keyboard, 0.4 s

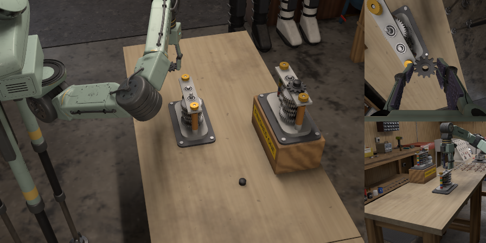R -80 853 1221, 0 100 1, -97 0 25, 52. Base. Camera 1054, -3 68 74, 100 4 0

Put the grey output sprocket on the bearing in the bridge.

> d50 s73 q2 x12
